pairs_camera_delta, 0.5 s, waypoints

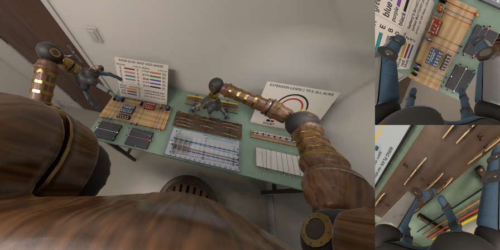R 156 -75 928, 0 50 87, 23 -84 49, 8, tips 0 -14 179, 144 0 159, 0 14 179, -144 0 159. L -487 -201 774, 31 35 88, 79 42 -45, 195, tips 0 110 179, 110 0 179, 0 -110 179, -110 0 179. Base. Camera 1634, 0 -50 -87

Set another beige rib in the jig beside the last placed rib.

R: position x=+0 y=+9 z=+16 rotation rx=+0.1 ry=-0.1 rz=-0.4 grip=+1 thumb thumb_x=+0 thumb_y=+0 thumb_z=+0 index index_x=+3 index_y=+0 index_z=-3 middle middle_x=+0 middle_y=+0 middle_z=+0 ring ring_x=-2 ring_y=+0 ring_z=-2 | L: position x=-1 y=-1 z=+0 | base forward=+0 left=+0 turn_left=+0.0
